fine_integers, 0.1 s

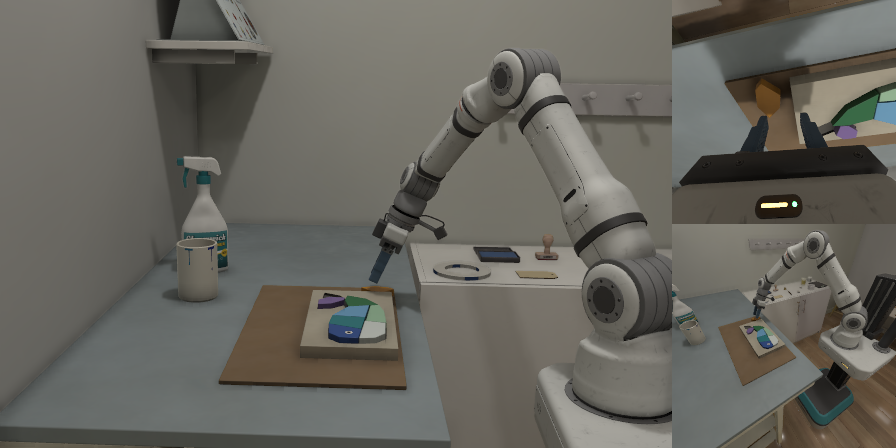R 446 -484 68, 39 -1 -92, 4 100 1, 46. Base. Camera 405 1018 509, 8 -97 -22, -100 -9 1
44588,-48403,6768,627,27377,26,4570,0,0,0

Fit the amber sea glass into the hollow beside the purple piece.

44193,-50493,5927,2357,26863,-483,4570,-1,0,2
